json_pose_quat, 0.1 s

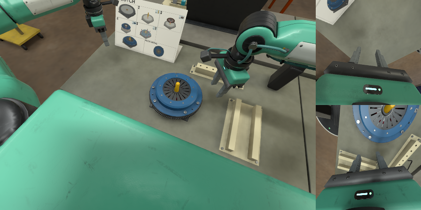R 461 -63 1010, 0 1 -100, 86 52 0, 46. L 552 495 989, -1 -1 -100, -73 -68 1, 46. Base. Camera 115 28 1402, 44 19 -88, 40 -92 0
{"right": {"position": [0.461, -0.063, 1.010], "rotation": [0.003, -0.492, -0.871, -0.002], "gripper": 0.046}, "left": {"position": [0.552, 0.495, 0.989], "rotation": [0.006, 0.916, -0.401, -0.003], "gripper": 0.046}, "base": [0.000, 0.000, 0.000]}

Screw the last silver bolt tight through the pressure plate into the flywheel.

{"done": true}
